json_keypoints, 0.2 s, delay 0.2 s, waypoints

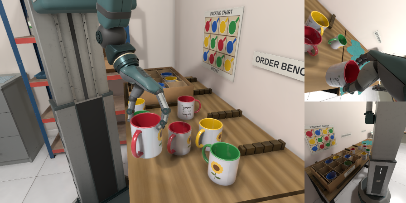R 403 18 209, 15 -29 -95, 89 45 0, 72, tips 15 3 125, 22 91 125, 4 90 125. Base. Camera 743 -205 442, -74 54 -41, 60 80 -5
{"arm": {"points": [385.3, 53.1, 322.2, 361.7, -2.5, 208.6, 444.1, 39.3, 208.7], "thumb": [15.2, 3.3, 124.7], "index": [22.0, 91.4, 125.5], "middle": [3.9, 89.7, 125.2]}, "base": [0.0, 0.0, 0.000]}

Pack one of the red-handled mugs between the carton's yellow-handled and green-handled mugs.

{"arm": {"points": [385.2, 52.6, 334.3, 368.5, 0.8, 220.6, 437.3, 36.0, 220.7], "thumb": [17.0, 43.1, 118.7], "index": [20.5, 61.7, 122.5], "middle": [4.4, 76.0, 123.3]}, "base": [0.1, 0.0, -0.001]}
